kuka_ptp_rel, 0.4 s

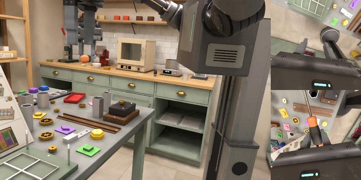R joints 117 -5 -113 83 -68 30 89, 522 18 301, 0 0 -100, -100 0 0, 33. L joints 147 46 -138 117 -72 32 -45, 442 377 381, 0 0 -100, -26 -97 0, 54. Torso joints 874. Base. Camera 312 826 388, 1 -97 -24, -100 -3 7

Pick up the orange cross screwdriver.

R: PTP_REL {A1 0.02, A2 -0.20, A3 -0.01, A4 -0.16, A5 -0.04, A6 0.07, A7 0.02}
R: GRIP(1.4)
L: PTP_REL {A1 0.06, A2 0.17, A3 -0.11, A4 -0.03, A5 -0.04, A6 -0.04, A7 -0.20}
SET_base({forward 4.4, left -0.4, turn_left -9.06})
